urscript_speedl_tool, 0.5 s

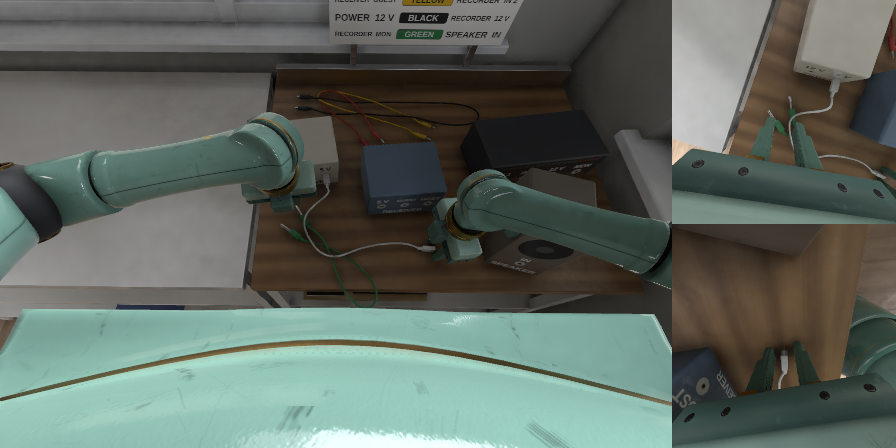R 210 615 222, -9 100 0, 13 1 -99, 27. L -92 512 282, -3 98 22, 99 0 14, 26. Base. Head 0 66. Camera 1408, 0 91 41, 100 0 0

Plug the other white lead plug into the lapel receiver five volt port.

speedl(in_tool([-0.002, 0.001, -0.002, 0.00, 0.00, 0.00]), a=5) # right
rq_move(249) # right
speedl(in_tool([0.000, 0.000, 0.000, 0.00, 0.00, 0.00]), a=5) # left
rq_move(195) # left
set_base([0.000, 0.000, 0.000])
set_head([0.00, 0.00])
